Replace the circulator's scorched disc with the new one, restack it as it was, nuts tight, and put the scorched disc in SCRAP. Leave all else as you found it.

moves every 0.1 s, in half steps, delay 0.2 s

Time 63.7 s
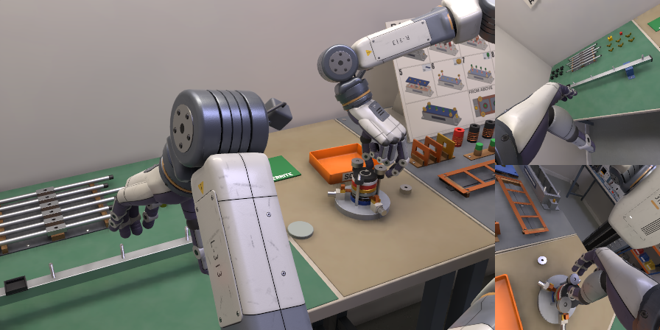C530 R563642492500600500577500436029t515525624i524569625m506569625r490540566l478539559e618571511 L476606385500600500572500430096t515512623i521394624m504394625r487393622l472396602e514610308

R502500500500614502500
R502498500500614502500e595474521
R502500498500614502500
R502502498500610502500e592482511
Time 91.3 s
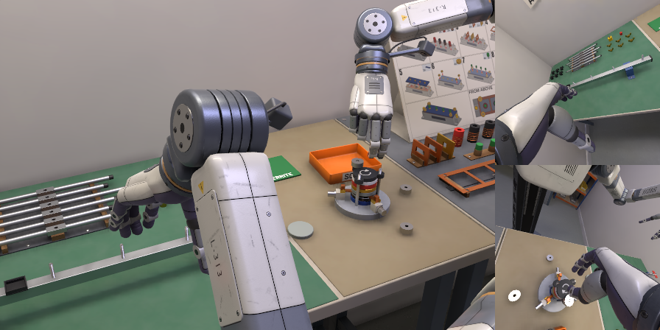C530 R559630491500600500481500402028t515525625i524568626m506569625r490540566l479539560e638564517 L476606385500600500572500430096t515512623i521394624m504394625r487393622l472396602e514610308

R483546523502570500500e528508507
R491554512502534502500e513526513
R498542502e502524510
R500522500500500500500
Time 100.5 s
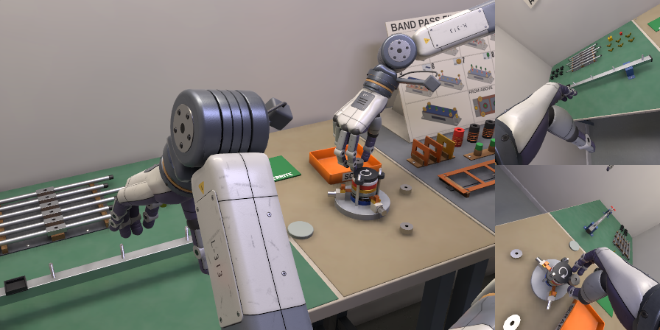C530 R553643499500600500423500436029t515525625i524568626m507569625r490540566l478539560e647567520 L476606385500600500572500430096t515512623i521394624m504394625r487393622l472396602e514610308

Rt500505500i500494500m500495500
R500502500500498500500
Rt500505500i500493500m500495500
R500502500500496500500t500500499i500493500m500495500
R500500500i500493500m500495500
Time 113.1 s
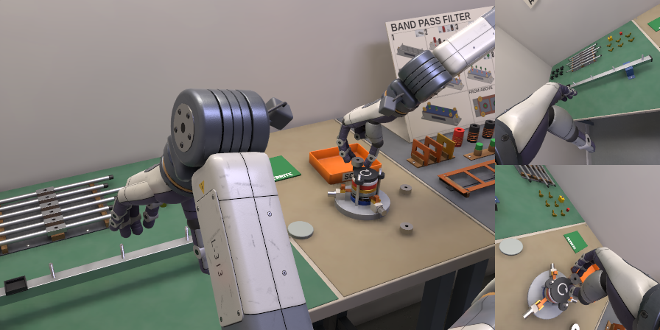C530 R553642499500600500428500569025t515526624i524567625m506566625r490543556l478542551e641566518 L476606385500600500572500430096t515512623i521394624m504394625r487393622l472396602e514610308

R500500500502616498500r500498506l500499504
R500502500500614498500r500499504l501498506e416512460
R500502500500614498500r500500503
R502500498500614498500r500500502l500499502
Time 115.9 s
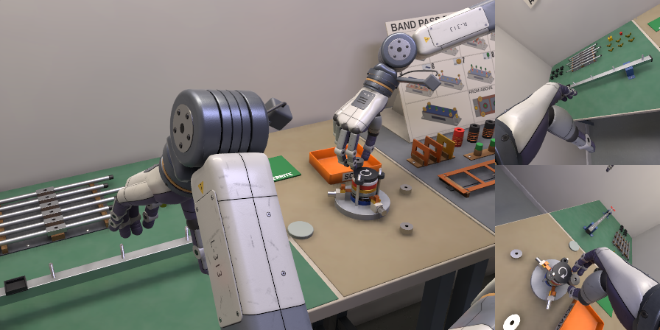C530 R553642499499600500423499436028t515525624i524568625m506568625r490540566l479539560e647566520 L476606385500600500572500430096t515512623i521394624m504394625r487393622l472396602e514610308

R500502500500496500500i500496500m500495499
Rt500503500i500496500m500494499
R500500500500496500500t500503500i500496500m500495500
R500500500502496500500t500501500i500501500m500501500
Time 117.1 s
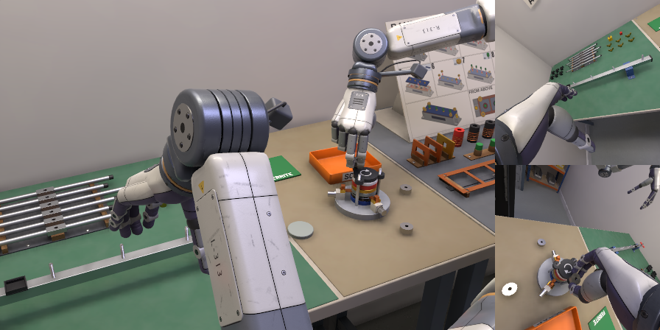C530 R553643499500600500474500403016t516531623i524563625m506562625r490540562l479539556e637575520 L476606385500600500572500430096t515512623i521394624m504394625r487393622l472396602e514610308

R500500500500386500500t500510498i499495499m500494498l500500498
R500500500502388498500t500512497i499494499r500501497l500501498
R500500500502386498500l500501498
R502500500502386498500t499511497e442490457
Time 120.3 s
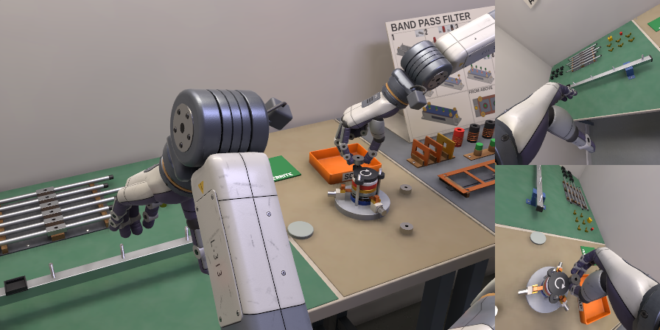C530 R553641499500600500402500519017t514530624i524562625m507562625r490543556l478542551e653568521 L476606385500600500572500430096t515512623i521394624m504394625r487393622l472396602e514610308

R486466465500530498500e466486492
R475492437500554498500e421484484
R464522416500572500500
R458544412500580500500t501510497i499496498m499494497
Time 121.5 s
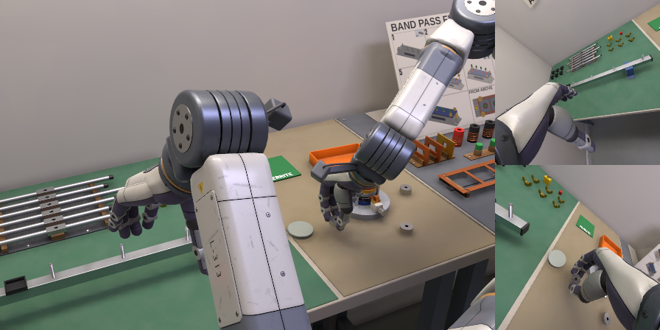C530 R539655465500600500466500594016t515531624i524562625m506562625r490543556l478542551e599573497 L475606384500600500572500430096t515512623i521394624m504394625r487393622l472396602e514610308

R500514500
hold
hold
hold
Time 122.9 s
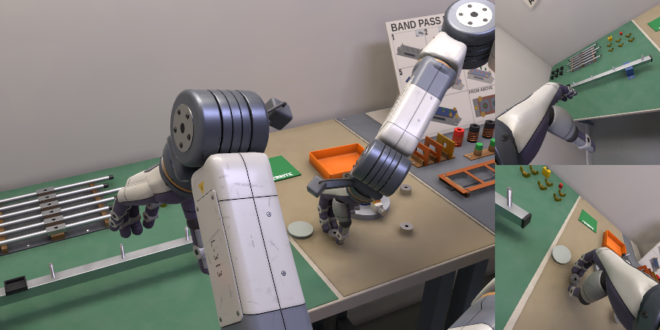C530 R539662464500600500469500595025t515526624i524566625m506566625r490543556l478542551e596577495 L476606385500600500572500430096t515512623i521394624m504394625r487393622l472396602e514610308

R500474500i500501500m500501500r500499503l500500503
Rr500500502l500500503
Rl500500502
Rr500500502
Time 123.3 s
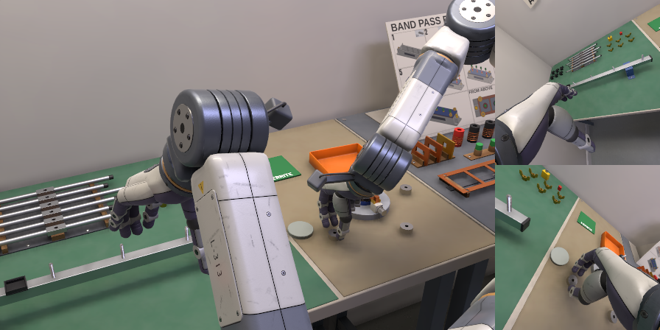C530 R539659464500600500469500595027t515526624i524568625m506568625r490541561l478540556e597574495 L476606385500600500572500430096t515512623i521394624m504394625r487393622l472396602e514610308

Rt500499500r500500502
R500500500l501500501
Rt500495502i500506502m500497498r500500502
Rt500485503i498518503m499484487
Rt500472501i496530501m499478470r500499501l500499501
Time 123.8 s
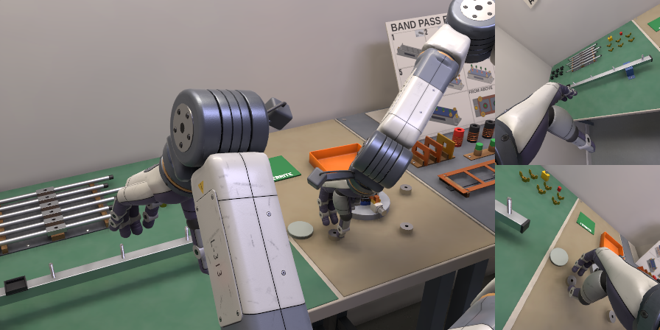C530 R539658464500600500469500595028t515526624i524568625m506568625r490541564l478540558e597574495 L476606385500600500572500430096t515512623i521394624m504394625r487393622l472396602e514610308

Rt501469498i493530497m500480459r500499501
Rt501476496i494520495m501492467r500500501
Rt500487497i495509497m501499481
Rm501499491
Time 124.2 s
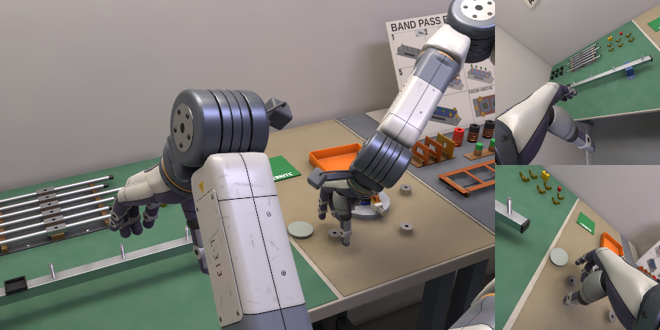C530 R539658464500600500469500595056t515500626i520597627m505546596r490540565l479539559e597574495 L476606385500600500572500430096t515512623i521394624m504394625r487393622l472396602e514610308

hold
Rm500499497
R500496500t500505501i500494501
R502478502t500512501i500488501
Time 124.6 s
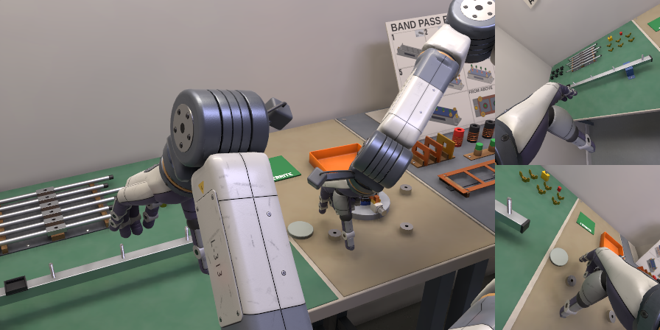C530 R539658464500600500469500595072t515488623i515605624m506544576r490540566l479539560e597574495 L476606385500600500572500430096t515512623i521394624m504394625r487393622l472396602e514610308

R504454506500502500500t500513501i500488501
R513434523500510500500t500513500i500492499
R526426539500518500500i500495500
R537430560500528500500t500507500i500495500m500500499r500500499
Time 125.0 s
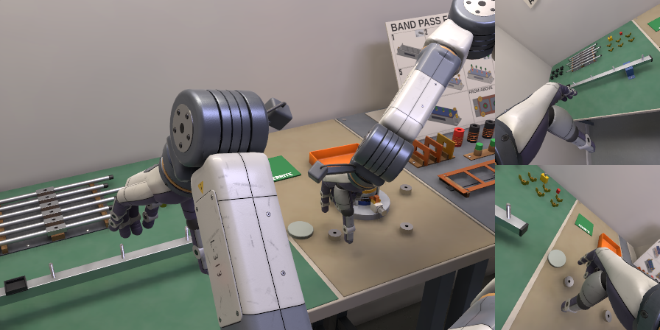C530 R539654465500600500470500595056t515498624i515593626m506544574r490540566l479539560e598571496 L476606385500600500572500430096t515512623i521394624m504394625r487393622l472396602e514610308

R547438572500534500500i500495500m500499500r499500500
R550442579500538500500t500506500i500496500m500500499r500500499
R550448579500536500500t500501500m500500501r500500501
R547468572500534500500
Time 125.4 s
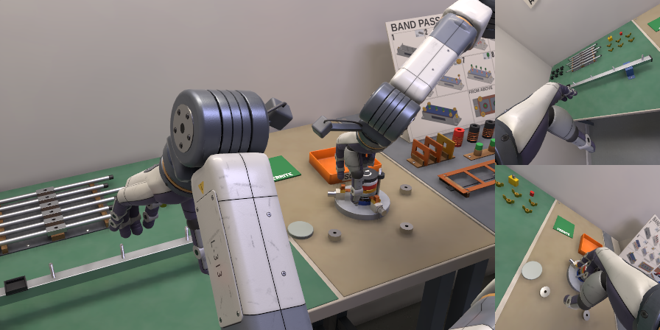C530 R546640475500600500487500599043t515507624i515587625m506544574r490540566l479539560e608564501 L476606385500600500572500430096t515512623i521394624m504394625r487393622l472396602e514610308

R539494562500530498500
R526520541502520498500
R511534519
R502526504500502500500
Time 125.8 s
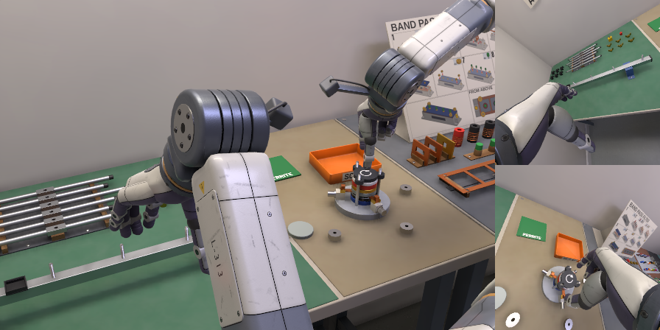C530 R555633490500600500510501599041t515509624i515585626m506544575r490540566l479539560e619561507 L476606385500600500572500430096t515512623i521394624m504394625r487393622l472396602e514610308

R500512500
hold
hold
R500510500
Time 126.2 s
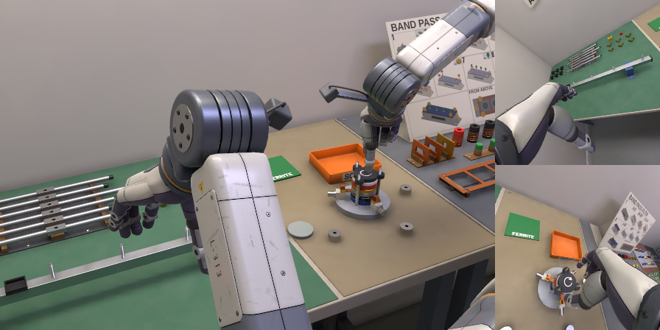C530 R557638492500600500514500599041t515508624i515585626m506544575r490540567l479539560e619563509 L476606385500600500572500430096t515512623i521394624m504394625r487393622l472396602e514610308

R498522498
R498532498
R500536500
R502532500e488510497
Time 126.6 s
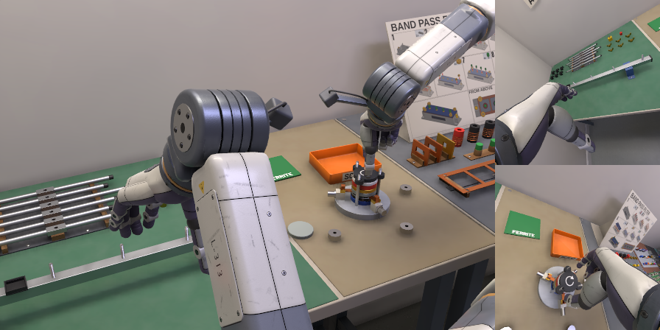C530 R557641492500600500514500599041t515508624i515585626m506544575r490540567l479539560e619565509 L476606385500600500572500430096t515512623i521394624m504394625r487393622l472396602e514610308

R500522500
R500510500
hold
hold
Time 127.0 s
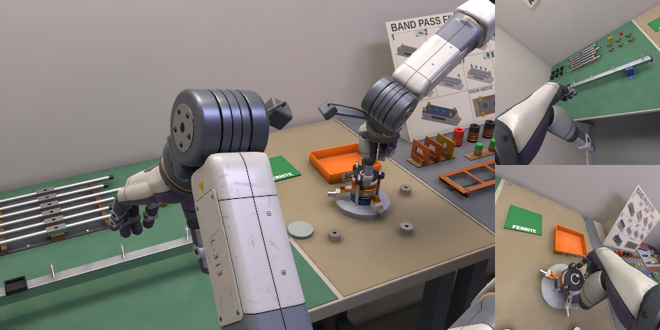C530 R557646492500600500514500599041t515508624i515585626m506544575r490540567l479539560e617567509 L476606385500600500572500430096t515512623i521394624m504394625r487393622l472396602e514610308

hold
Rt500505500i500496500
hold
Ri500496500
Rt500504500i500495500
Rt500504500i500495500
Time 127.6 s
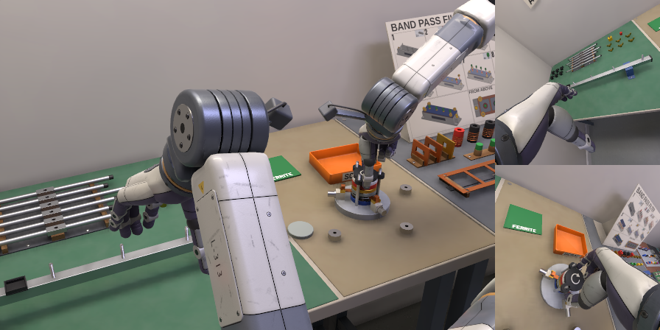C530 R557646492500600500514500599036t515511624i515582626m506544575r490540567l479539560e617567509 L476606385500600500572500430096t515512623i521394624m504394625r487393622l472396602e514610308

Ri500495500
Rt500504500i500495500
Rt500504500i500499500
Rt500501500i500498499r500500499
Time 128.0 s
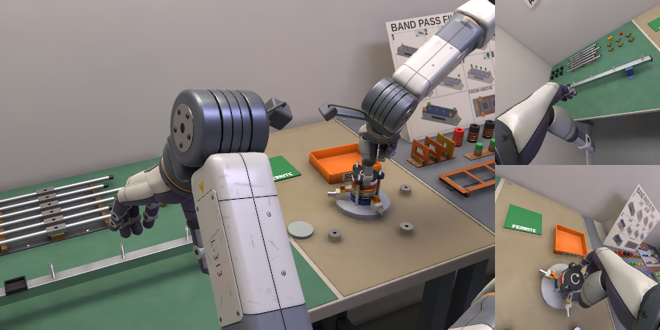C530 R557646492500600500514500599030t515516624i515577626m506544575r490540567l479539560e617567509 L476606385500600500572500430096t515512623i521394624m504394625r487393622l472396602e514610308

Rt500505500i500494499m500500498r500500498l500500499
Rt501508499i501490498m500500497r500500497l501500497
Rr500500497
Rt501509499i501490499m500500497r500500497l501501497
Rm500500497r500500497l501501497
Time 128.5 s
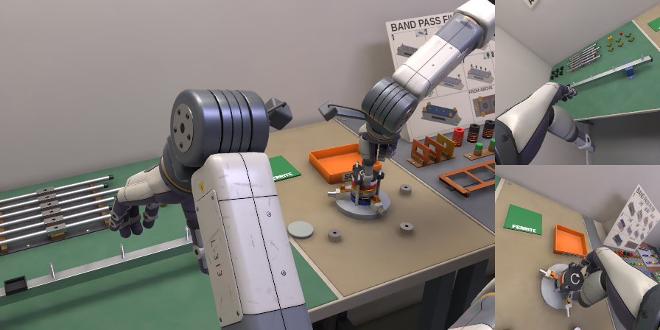C530 R557646492500600500514500599028t515517624i515576625m506544573r490540565l479539558e617567509 L476606385500600500572500430096t515512623i521394624m504394625r487393622l472396602e514610308

Rm500500497r500500497
Rm500500497r500500497l500500498
Rm500500497r500500497l500500498
R498498500
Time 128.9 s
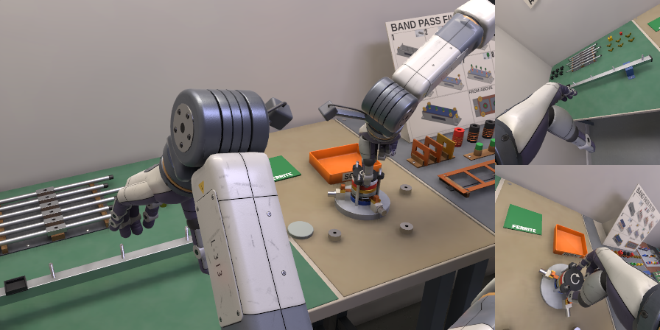C530 R557646492500600500514500599027t515517624i515575625m506544569r490540561l479540554e617567509 L476606385500600500572500430096t515512623i521394624m504394625r487393622l472396602e514610308

R498486500m500500497r500501497l500501498
R500470500
R500458500502502500500m500500497
R504454502
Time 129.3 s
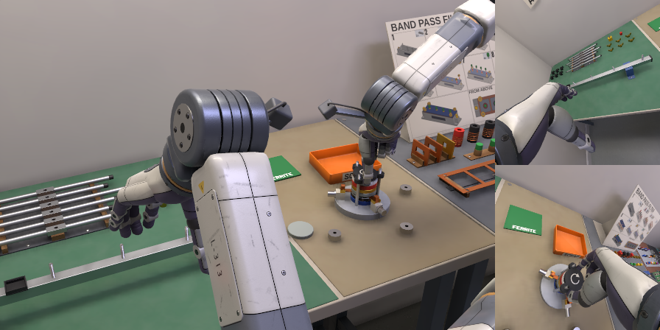C530 R557645492500600500514500599027t514517624i515575625m506544566r490541558l479540552e617567509 L476606385500600500572500430096t515512623i521394624m504394625r487393622l472396602e514610308

R524456509m500501498r499501499l500501499
R547462522
R568488533
R580512540500502500500r500502499
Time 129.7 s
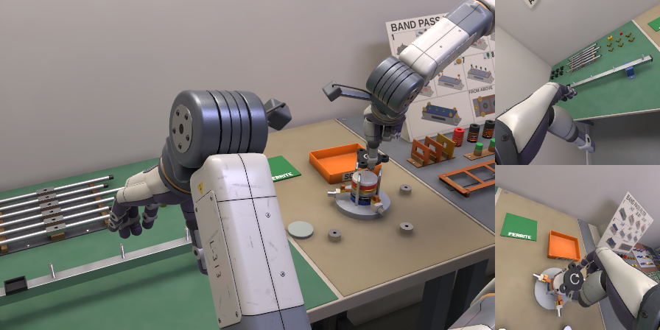C530 R560636493500600501515499599027t515517624i515575625m506544563r490541556l478541551e621562509 L475606384500600500572500430096t515512623i521394624m504394625r487393622l472396602e514610308

R582528538
R574528534
R557526527500502498500
R537522518
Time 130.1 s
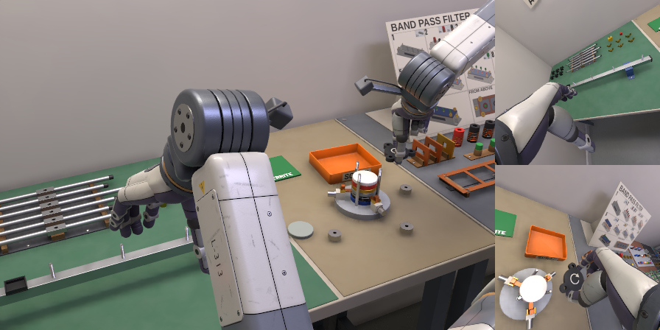C530 R575639501500600501516499599028t515517624i515575625m506545563r490543556l478542551e635562515 L476606385500600500572500430096t515512623i521394624m504394625r487393622l472396602e514610308

R518514509
hold
hold
hold
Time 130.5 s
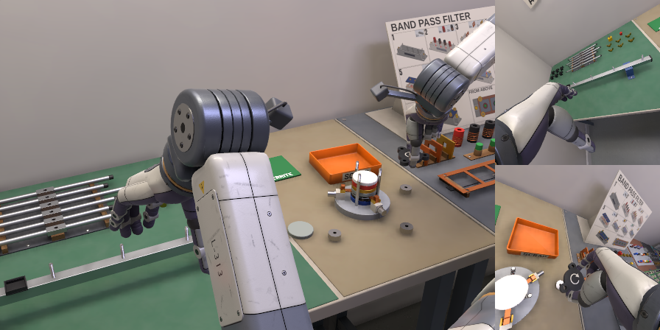C530 R582643504500600501517499599028t515517624i515575625m506545563r490543555l478542551e643565519 L476606385500600500572500430096t515512623i521394624m504394625r487393622l472396602e514610308

hold
R502520500
R502544500e486518503
R502562500498500500500e482526505
R500564500498500502500
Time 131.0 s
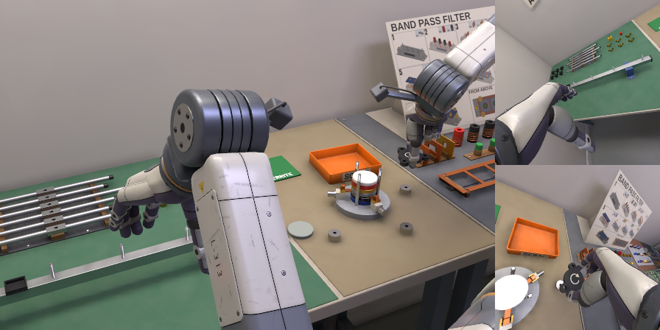C530 R582644504500600501517499599028t515517624i515575625m506545563r490543555l478542551e643566519 L476606385500600500572500430096t515512623i521394624m504394625r487393622l472396602e514610308

R500556500
R500544500
R500528500
R500516500
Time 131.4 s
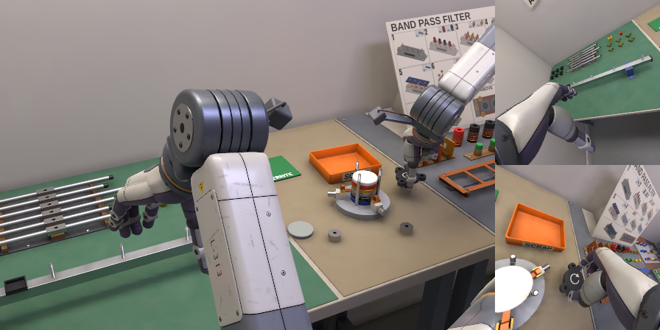C530 R582656504500600500517500599028t515517624i515575625m506545563r490543555l478542551e640572520 L476606385500600500572500430096t515512623i521394624m504394625r487393622l472396602e514610308

hold
hold
hold
Rt500504499i500496499
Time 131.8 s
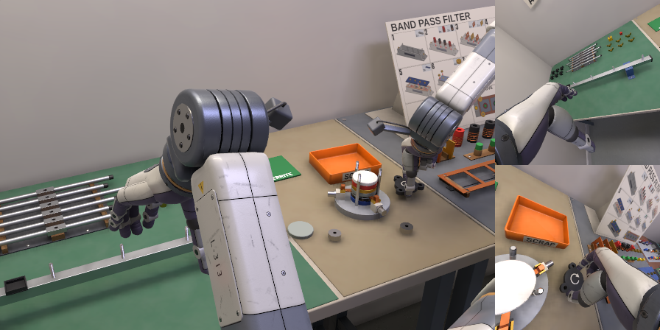C530 R582660504500600500517500599028t515517624i515575625m506545563r490543555l478542551e638574520 L476606385500600500572500430096t515512623i521394624m504394625r487393622l472396602e514610308

Rt500501500i500499500
Rt500498500i500502500
Rt500496500i500504500
Rt500491500i500510500m500499503r500499502l500499501
Rm500499507r500496504l501497503
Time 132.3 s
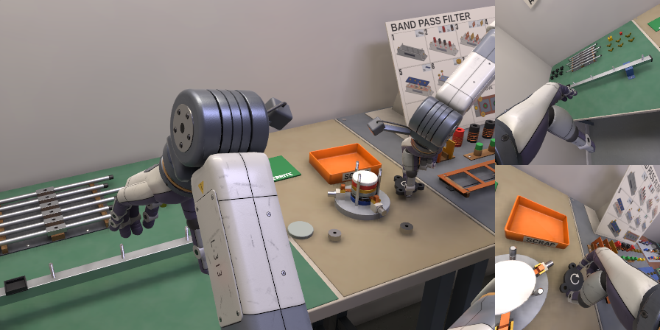C530 R582660504500600500517500599030t515516624i515576626m506545563r490543555l478542551e638574520 L476606385500600500572500430096t515512623i521394624m504394625r487393622l472396602e514610308

Rt500495500i500506500m500498507r500499505l501498505
Ri500501500m500499507r500499503
R500486500t500505500i500497500m500500505r500500507l500500506
R500464498t500510500i500492500m500501502r500499503l500500503
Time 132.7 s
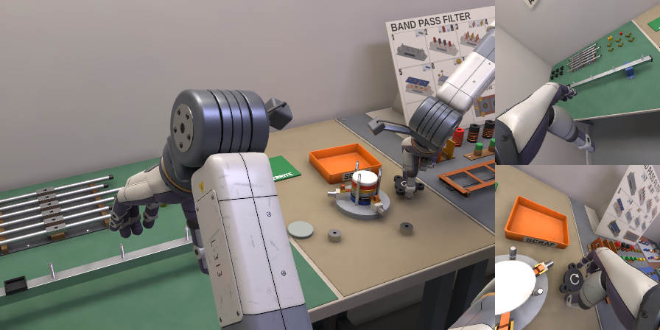C530 R582660504500600500517500599041t515508624i515585626m506544567r490541558l478540553e638574520 L476606385500600500572500430096t515512623i521394624m504394625r487393622l472396602e514610308

R488438493t500502500i500498500m500501502r500499505l500500503
R469422484500498496500r500500502
R445418475500498494500
R422426464498498492500m500500501e432458461
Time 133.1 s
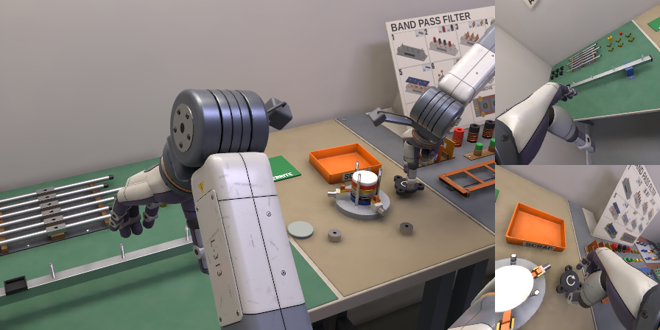C530 R581654504500600500517500599032t515514625i515580626m506544573r490540564l478539558e640571520 L476606385500600500572500430096t515512623i521394624m504394625r487393622l472396602e514610308

R410438458498498492500e418466454
R408448457498498490500e414476450
R424472464
R451506478500500496500
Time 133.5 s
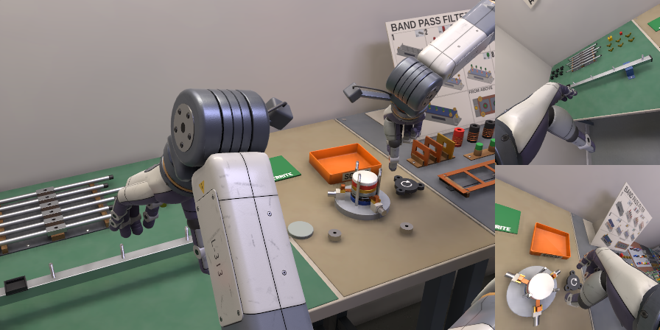C530 R568639497505600499515500599038t515511624i515583626m506544574r490540566l478539559e628563513 L476606385500600500572500430096t515512623i521394624m504394625r487393622l472396602e514610308

R477524489
R492518498
hold
hold
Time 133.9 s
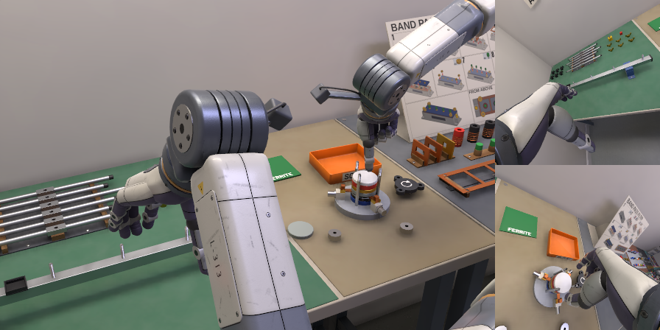C530 R557637492509600499515500599038t515511624i515583626m506544574r490540566l478539559e616563507 L476606384500600500572500430096t515512623i521394624m504394625r487393622l472396602e514610308

hold
R500510502498498500500
R500520502
R500534502
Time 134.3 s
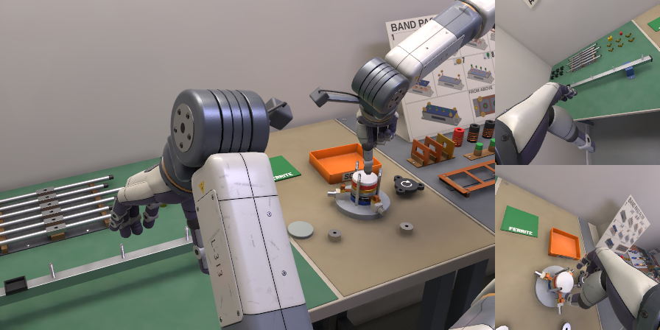C530 R556638492508600499515500599038t515511624i515583626m506544574r490540566l478539559e616563507 L476606385500600500572500430096t515512623i521394624m504394625r487393622l472396602e514610308

R500542500
R500542498
R500536500
R500528500
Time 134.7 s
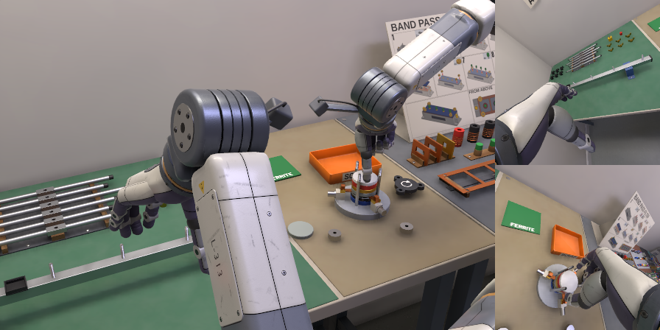C530 R556644492509600498514501599038t515511624i515583626m506544574r490540566l478539559e615567508 L476606385500600500572500430096t515512623i521394624m504394625r487393622l472396602e514610308

R500520500
R500510500
hold
hold
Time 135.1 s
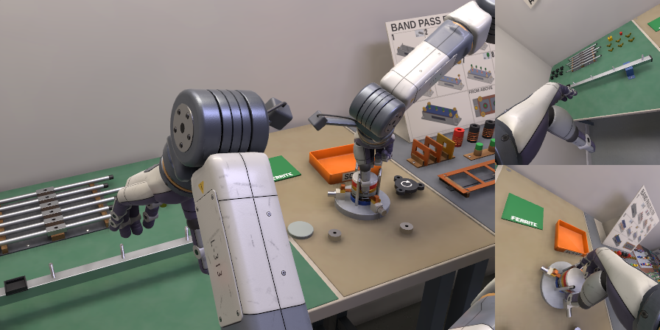C530 R556650492509600498514501599038t515511624i515583626m506544574r490540566l478539559e613570508 L476606385500600500572500430096t515512623i521394624m504394625r487393622l472396602e514610308

Rt500505500i500495500
hold
hold
Rt500504500i500495500
Ri500495500
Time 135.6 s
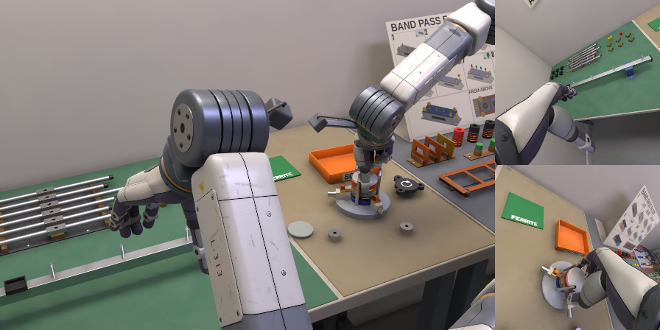C530 R556650492509600498514500599033t515514624i515579626m506544574r490540566l478539559e613570508 L476606385500600500572500430096t515512623i521394624m504394625r487393622l472396602e514610308

Rt500499500i500499500
Rt501504499i501495499m500500499r500500499
Rt501509499i501491499m500500497r500500497l500500498
Rt501511499l501500497
Rt501511499i501490499m500500497r500500497
Ri501489498m500500497r500500497l501501498
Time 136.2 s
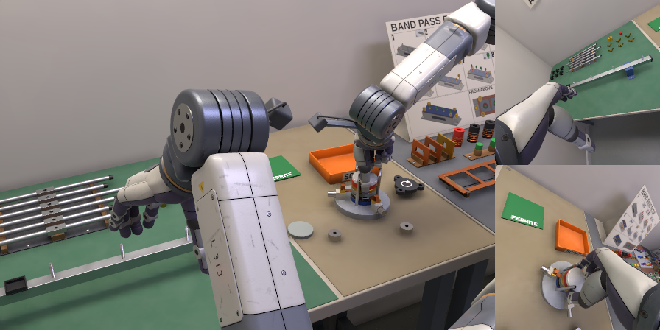C530 R556650492509600498514500599030t515515624i516576625m506544573r490540565l478539559e613570508 L476606385500600500572500430096t515512623i521394624m504394625r487393622l472396602e514610308

Rm500500497r500500497l501501498
Rm500500497r500500497l500500498
Rt500511499m500500497r500500497l500500498
R500490500
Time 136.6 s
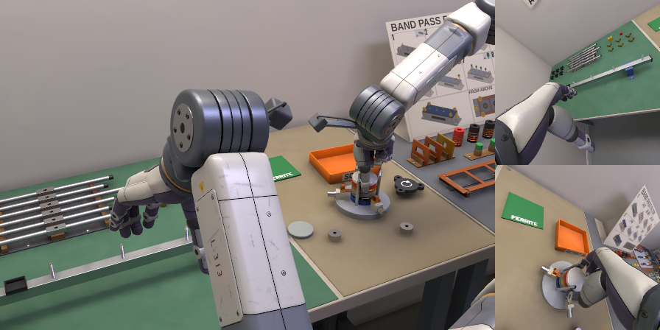C530 R556650492508600498514500599029t515516624i516576625m506544569r490540561l479540555e613570508 L476606385500600500572500430096t515512623i521394624m504394625r487393622l472396602e514610308

R500476500m500500497r500501497l500501498
R500462500
R500456500t501511498m500500497l500501498
R500450500
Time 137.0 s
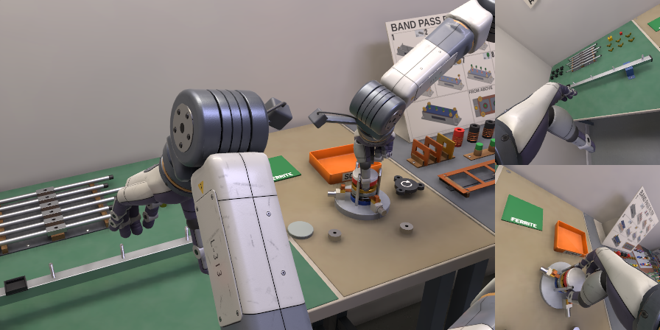C530 R556648492508600498514501599029t514516625i516576625m506544566r490541558l479541553e614569508 L476606385500600500572500430096t515512623i521394624m504394625r487393622l472396602e514610308

R500448500m500501498r499501499l500501499
R518456509
R545472520500502500500
R569498531r500502499e563488529
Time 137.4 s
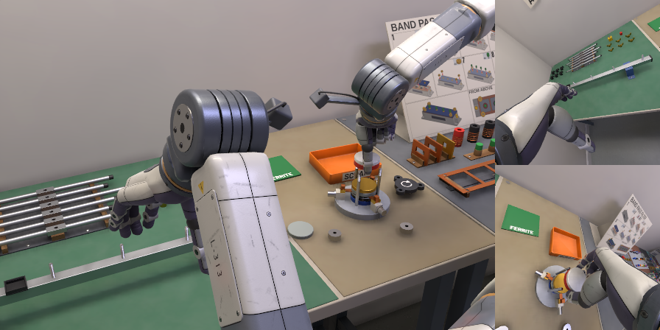C530 R557638492508600498514500599029t515516624i516576625m506544563r490541556l478542551e616564507 L476606385500600500572500430096t515512623i521394624m504394625r487393622l472396602e514610308

R582530540e568504535
R584552540500502498500
R580560538500502498500
R561556529
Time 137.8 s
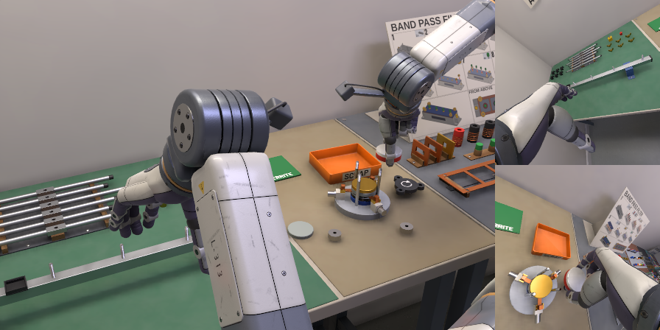C530 R571639499508600498515500599029t515516624i516576625m506545563r490543556l478542551e628562513 L476606385500600500572500430096t515512623i521394624m504394625r487393622l472396602e514610308

R537552516
R516538507
R504520502
Rt502511499i500490499
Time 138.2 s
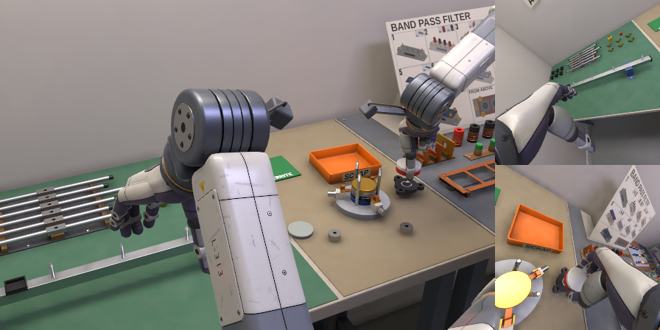C530 R581651504509600498516500599029t515516624i516576625m506545563r490543555l478542551e637568518 L476606385500600500572500430096t515512623i521394624m504394625r487393622l472396602e514610308

hold
hold
hold
R500510500502500500500
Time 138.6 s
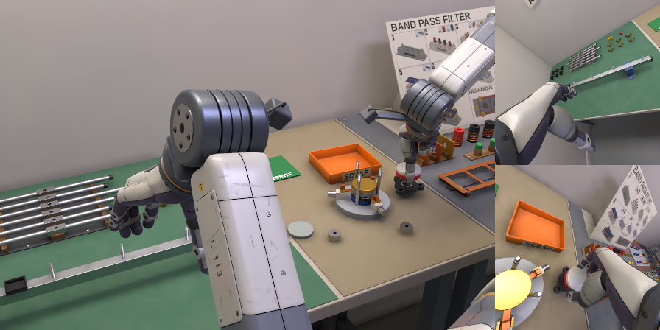C530 R582652504509600498516500599029t516516624i515576626m506545563r490543555l478542551e637569519 L476606385500600500572500430096t515512623i521394624m504394625r487393622l472396602e514610308

R500522500
R502524500
R500518500
R500514500
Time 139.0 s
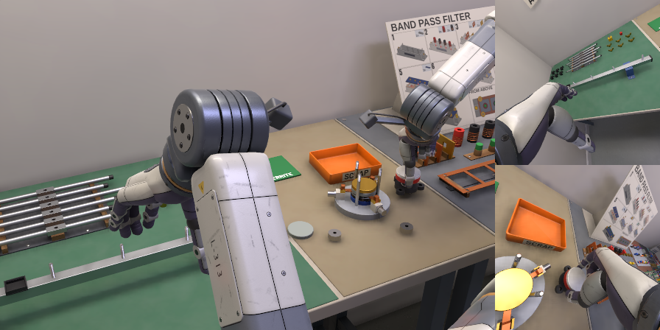C530 R582655504509600499516499599029t516516624i515576626m506545563r490543555l478542551e636571519 L476606385500600500572500430096t515512623i521394624m504394625r487393622l472396602e514610308

R500510500500500502500
R500506500t499511499
hold
hold
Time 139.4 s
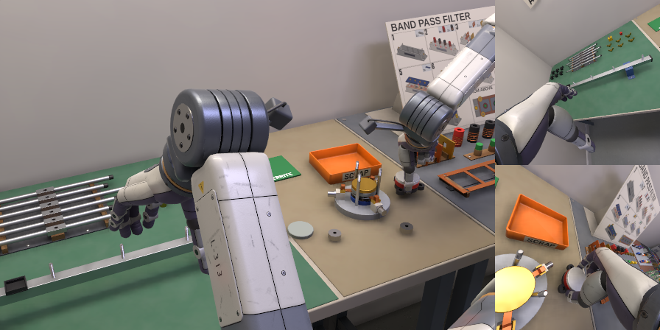C530 R582658504508600499516499599029t516516624i515576626m506545563r490543555l478542551e635572519 L476606385500600500572500430096t515512623i521394624m504394625r487393622l472396602e514610308

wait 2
Rt501505499i501494499
R500498500t501500500i500499500
Rt500498500i500502500
Rt500496500i500505500
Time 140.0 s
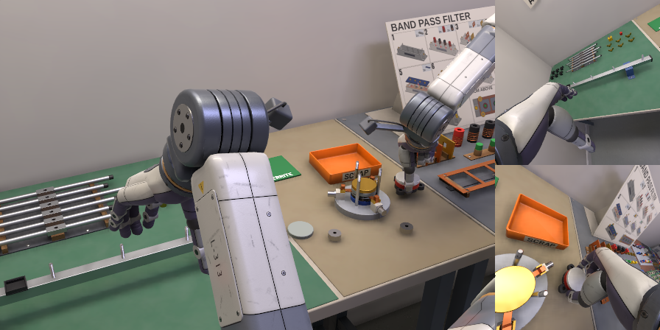C530 R582658504508600499516500599029t515516625i515576626m506545563r490543555l478542551e636573519 L476606385500600500572500430096t515512623i521394624m504394625r487393622l472396602e514610308

Rt499494500i500508500m500499503r500499502l500499501
Rt500495500i500506500m500499507r500496503l501498505
Rt500498500i500503500m500498507r500499505l500499503
R500488500m500499507r500499504l501499506
